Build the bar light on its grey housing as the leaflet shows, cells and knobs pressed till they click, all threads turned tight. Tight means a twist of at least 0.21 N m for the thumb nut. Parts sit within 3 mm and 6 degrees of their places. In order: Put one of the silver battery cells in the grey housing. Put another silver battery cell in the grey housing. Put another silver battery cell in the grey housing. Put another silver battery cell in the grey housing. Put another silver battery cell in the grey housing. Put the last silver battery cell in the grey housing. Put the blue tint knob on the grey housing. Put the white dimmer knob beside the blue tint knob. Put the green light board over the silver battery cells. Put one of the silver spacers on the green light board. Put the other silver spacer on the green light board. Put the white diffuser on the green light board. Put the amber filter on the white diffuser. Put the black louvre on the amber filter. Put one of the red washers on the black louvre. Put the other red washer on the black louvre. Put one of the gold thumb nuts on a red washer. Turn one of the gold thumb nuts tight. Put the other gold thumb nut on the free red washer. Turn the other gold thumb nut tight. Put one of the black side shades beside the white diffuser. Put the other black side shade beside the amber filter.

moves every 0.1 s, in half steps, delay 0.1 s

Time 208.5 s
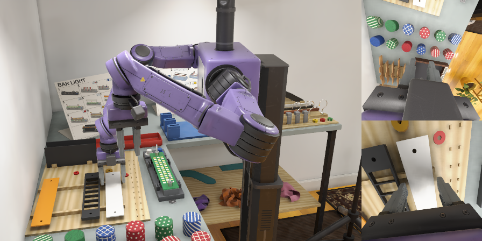C521 R438676543500600500598500519065e461576611 L466607463499600500597500524028e539584437

hold
hold
hold
R500500502500498500460
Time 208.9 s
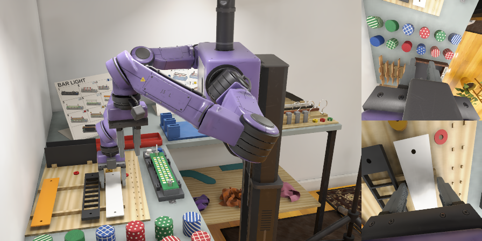C521 R438678543500600500598500519065e461577611 L466607463499600500597500524028e539584437

R500500502500498500460
R500500502500500500460
R502500502500500500490
R502498502500500500490
R502492502500500500490
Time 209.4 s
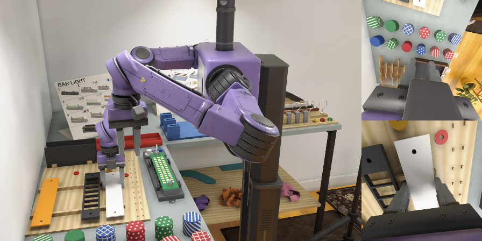C521 R438678543500600500598500520055e461577611 L466607463499600500597500524028e539584437

R502482502
R510464509e497476516
R523448517
R544440534500498500500
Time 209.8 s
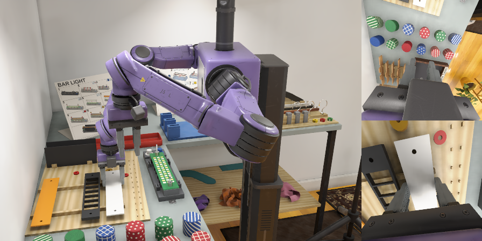C521 R438675544500600500598500520055e461575612 L466607463500600500597500524028e539584437

R565440550
R583446563500496500500
R592452569e509424555
R596456571e513430553
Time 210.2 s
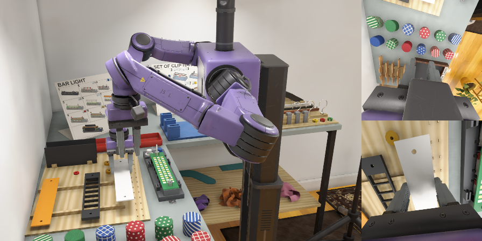C521 R449665552499600499598501521055e461559622 L466607463500600500597500524028e539584437

R598458572500496498500e517434551
R598460572e521434547
R598464574500496498500e526438541
R592472569e524448537
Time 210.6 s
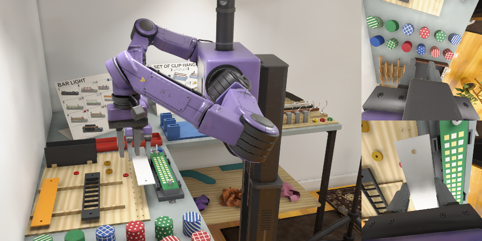C521 R463659562499600499597501523055e464551628 L466607463500600500597500524028e539584437

R583484563e521462527
R561504547502498498500
R540520532
R521522517
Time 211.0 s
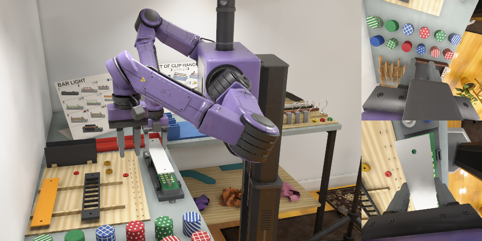C521 R477655572500600499597500524055e467543634 L466607463499600500597500525028e540584437

hold
hold
hold
hold
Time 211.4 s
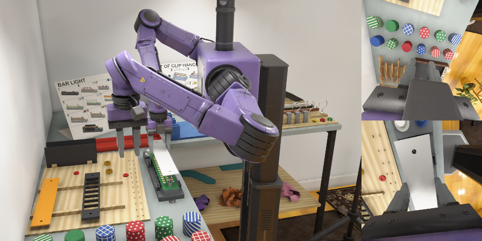C521 R479658574500600500597500524055e467544633 L466608463500600500597500524028e540584437

hold
R500500502498500500500
R500502504
hold
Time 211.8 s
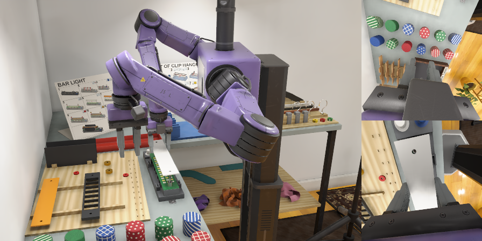C521 R479658574500600500597500524055e467544633 L466607463499600500597500524028e540584437

hold
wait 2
R502502502
R502506502500500502500
R502510502
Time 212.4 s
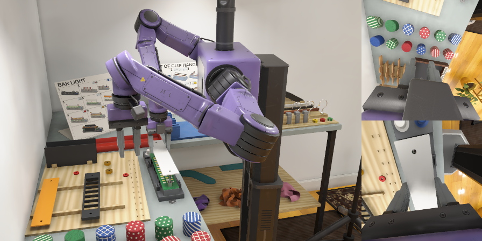C521 R479658574500600500597500524055e467544633 L466607463499600500597500524028e540584437

R502512502
R502512502
R500512502
R500510502
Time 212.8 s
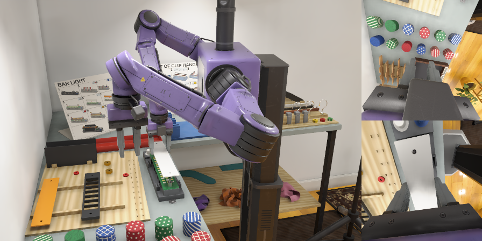C521 R479660574500600500597500524055e467544632 L466607463499600500597500524028e540584437

hold
hold
R502500502
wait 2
R502520502
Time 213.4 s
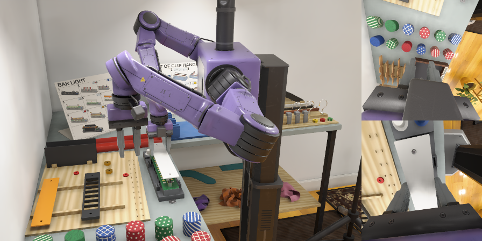C521 R479661574500600500597500524055e466545631 L466607463499600500597500524028e540584437

R502538502e487530481
R502542502e487532477
R500530500
R500516502
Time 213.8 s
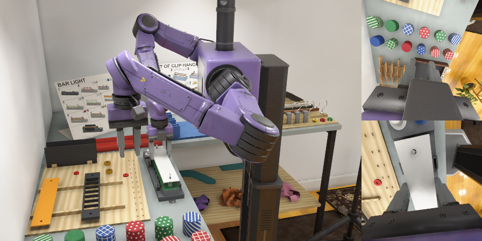C521 R480666574500600500597500524055e465548629 L466607463499600500597500524028e540584437

hold
hold
hold
R500500502
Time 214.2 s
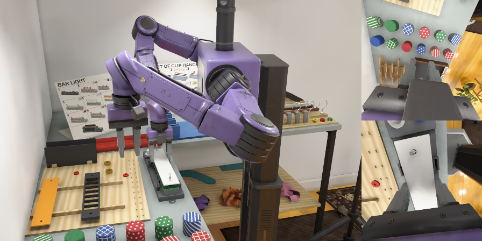C521 R479668574500600500597500524055e464550628 L466607463499600500597500524028e540584437

hold
R500500502500500500511 L500500502500500500537
hold
hold
L502498502
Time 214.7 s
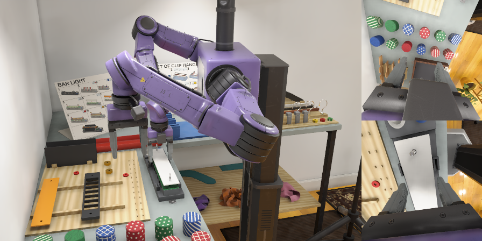C521 R479668574500600500597500524066e464550628 L466608463500600500597500524065e539584437

R500496502 L494504508
R502484502 L477516515500502500500
R498466508 L456534528
R491446522 L434548538
R478432545e524458575 L419560548
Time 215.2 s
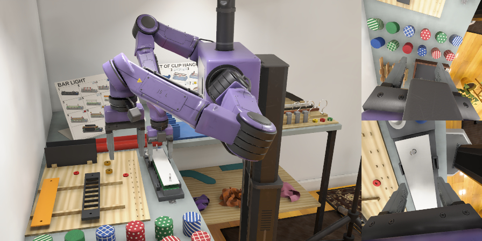C521 R479664575500600500597500524066e466546631 L462611466500600500597500524065e535581437

R466426572e532458608 L411566551
R459430596e543466629 L407568555500502502500
R454434610e555474637 L407568555e407456521
R456438616e569482638 L407570555
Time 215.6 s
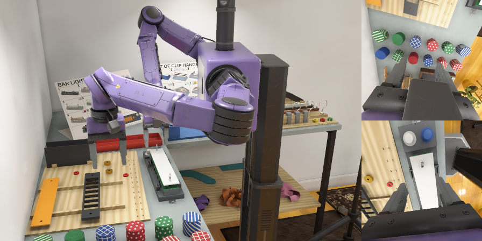C521 R474654584499600499597501524066e470541646 L449620472501600500597499524065e525573438

R458440616502500500500e577492634 L407570553500502502500
R464440614e587502629 L417564546
R470438615e597512624 L432552536
R474438617e606522618 L454536528502502504500
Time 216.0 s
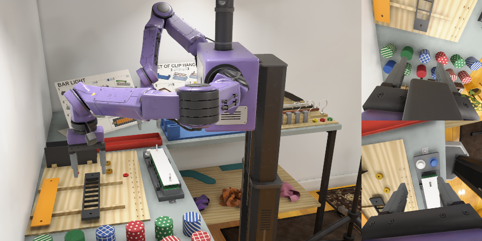C521 R466643603499600499597501524066e483539670 L433632481501600500597499522065e508567443

R475438619e610534608
R477440623e611550598 L491506510
R481440623e607586596 L500502504
R485440621502500498500e599624592
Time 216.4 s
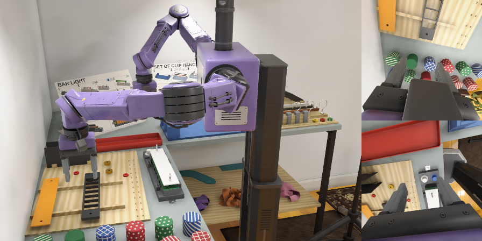C521 R461632625499600499597501524066e506548694 L427636485500600500598500522065e501567446

R489440622e588658577
R491442624e571670552
R493442626e558656529 Le498502502
R497442626e549618513
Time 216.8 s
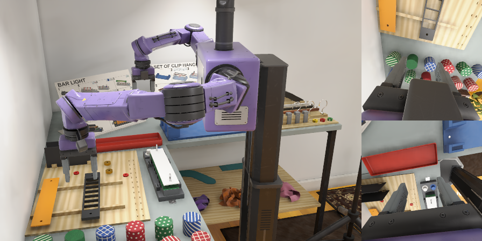C521 R459622642499600498597501525066e518569704 L427637485499600501598500522065e501567446

R501442628e544578502
R505444622e540544500
R508448613e532522500
R507462587
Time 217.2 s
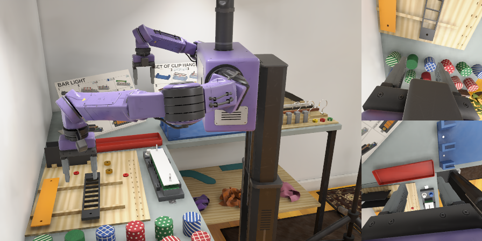C521 R458613662499600499597501525066e526586705 L427637485499600501598500522065e502567446

R505478552
hold
hold
R502498502
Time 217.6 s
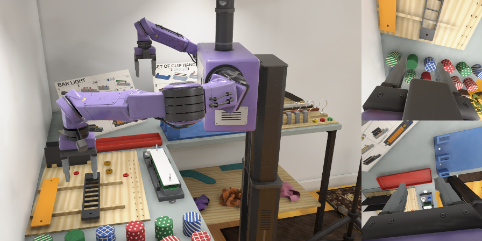C521 R459608673500600499597501525066e529588705 L427637485499600500598500522065e502567446

L502498500
hold
hold
R504500500
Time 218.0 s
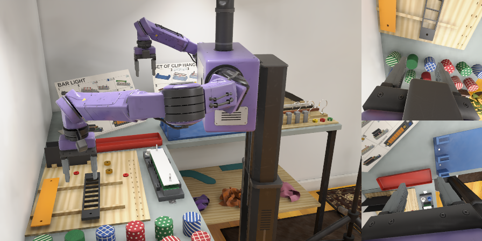C521 R459607673500600500597500524066e529587705 L427637485499600500598500522065e502567446

L502498502
hold
R504500500
hold
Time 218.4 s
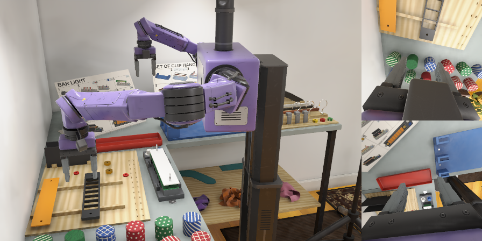C521 R459607673500600500597500524066e529587705 L427636485499600500598500522065e502567446

hold
L504500498 B500500499
R506500504 L506500494500498500500 B500500495
R510500509500502500500 L509500490 B500500490
R517500513500504500500 L511498491500496500500 B500500485
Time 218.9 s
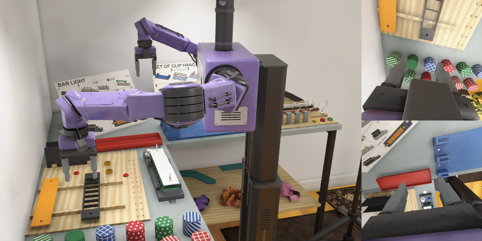C521 R461607674500600500597500523066e531588705 L426637485499600501598500521065e501567447

R521500515 L515498487 B500500482
R523500515500504500500 L519498483498496500500 B500500480
R521500513500504500500 L523498475500494500500 B500500480
L528498469500492500500 B500500481
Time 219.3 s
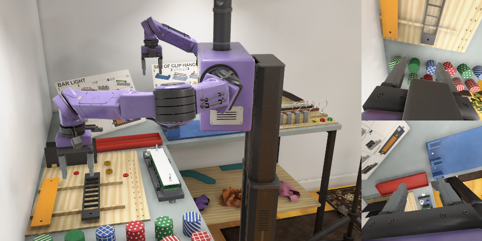C521 R468608681500600500599500515066e542590705 L423636490500600500598500518065e498568447

R512500501 L530500466500492500500 B500500483
R506498496 L530500466500492500500 B500500486
R500498494500498500500 L528500469500492500500 B500500491
R494498492500496502500 L526500471
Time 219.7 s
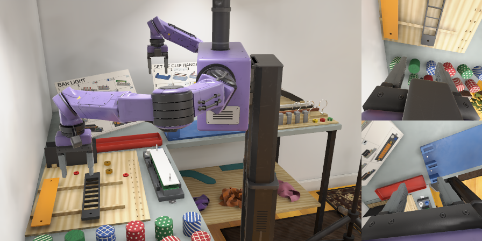C521 R473608684500600500599500511066e548591705 L424636490500600500598500518065e498570446

R491500489500494502500 L522500473500494500500
R491500487 L519500479
R493498490500496500500 L515502483500496500500
R498498494
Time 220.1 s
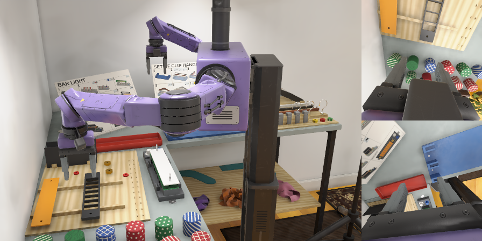C521 R471607682499600500599500513066e546590706 L427636485499600501598500521065e503572444

hold
R508500500
hold
hold
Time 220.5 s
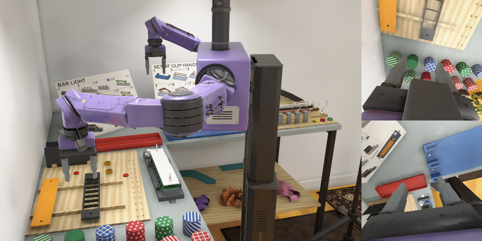C521 R470607682500600500599500514066e545589706 L427636485500600501598500522065e504572444

hold
L487512509
L469526518
L446546533
L428558542500502502500
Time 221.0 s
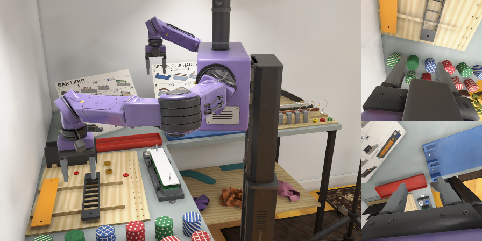C521 R471607682499600500599500514066e545589706 L424639486500600500598500522065e498571446

L417566548
L411570549498502504500
L411572551e391522586
L411572551500502504500e397534592
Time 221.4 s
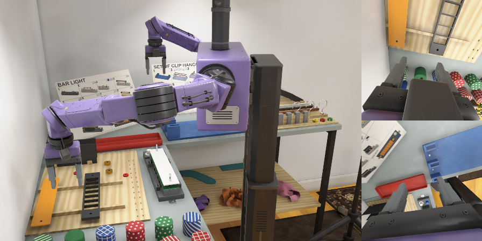C521 R470607682500600500599500514066e545589706 L412648493500600500598500521065e486569454

L411572553500502504500e404546599
L413568549
L425558544500502504500
L444546535
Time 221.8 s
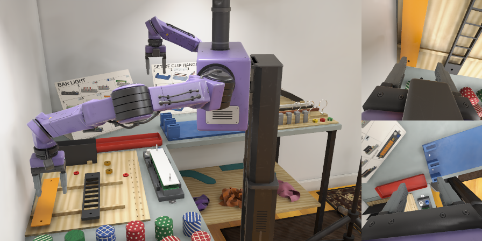C521 R471607682500600500599500514066e546589706 L396660501499600500598501520065e471574468

L467528522
hold
hold
hold
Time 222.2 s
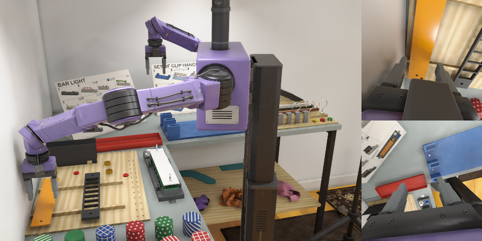C521 R470608682500600500599500514066e546589706 L388666506498600500598502519065e465579477

hold
L504500500
hold
hold
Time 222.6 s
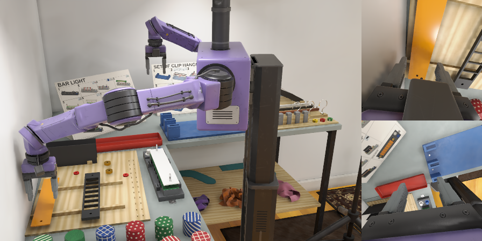C521 R470607682500600500599500514066e546589706 L388666506498600500598502519065e465579477

L506502498
hold
hold
hold
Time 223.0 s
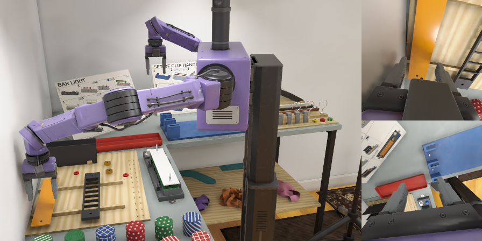C521 R471607682500600500599500514066e546589706 L388666506498600500598502519065e465579477

hold
L502512502500500500497
L500526502
L500546502
L502556500
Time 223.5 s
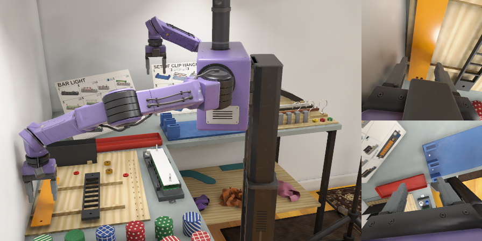C521 R471607682500600500599500514066e546589706 L388669506498600500598502519062e464580477

L504550498
L504536500
L504518500
hold
